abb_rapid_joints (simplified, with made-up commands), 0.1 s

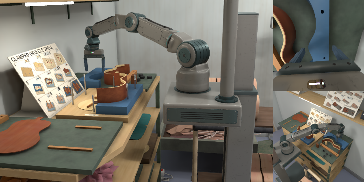R joints 37 66 10 41 -10 74 61, 654 -388 952, 1 0 -100, 100 -1 1, 96. Torso joints 564. Base. Camera 33 1357 1346, 20 -94 -28, -98 -20 -4
MoveAbsJ [36.6,65.9,10.4,40.6,-9.7,73.8,60.9], v10, fine, tool0;
g_MoveTo 96.5;
Set_torso [564.4];
Set_base [0.0,0.0,0.0];

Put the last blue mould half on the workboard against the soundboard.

MoveAbsJ [36.6,66.1,10.4,40.9,-9.7,73.3,60.9], v20, fine, tool0;
